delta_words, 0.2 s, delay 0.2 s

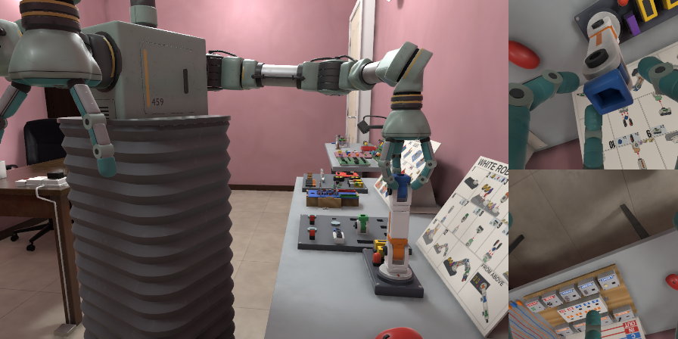R -233 64 427, 0 100 0, 90 0 44, 142, tips 0 -82 147, 71 41 147, -71 41 147. L 310 165 714, 0 100 -5, 15 5 99, 49, tips 0 52 146, 20 -12 147, -20 -11 146. Base. Camera 413, 0 18 98, 100 2 0

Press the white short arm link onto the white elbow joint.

R right 0 L right 18 up 41 away 47 tipaway 1 open 1t500500500i500500500m500500500 B500500500
